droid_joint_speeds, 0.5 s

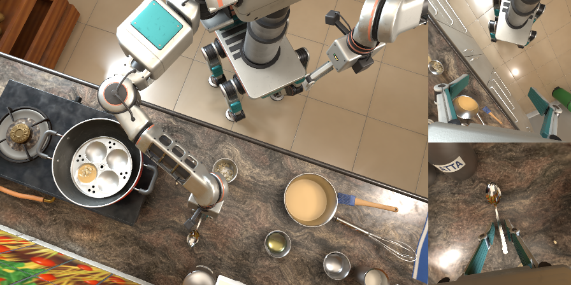R joints 89 67 -93 92 -138 91 49, 608 -559 21, 22 -23 -95, -74 -67 -1, 28. L joints 121 2 -85 90 -102 117 -128, 414 -65 290, 0 0 -100, 0 100 0, 144. Torso joints 247. Camera 588 -495 1068, -18 7 -98, 43 90 -1

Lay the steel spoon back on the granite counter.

[0.09, 0.03, 0.01, 0.05, -0.01, 0.12, -0.06, 0.76, 0.00, 0.00, 0.00, 0.00, 0.00, 0.00, 0.00, 0.00, 0.000]
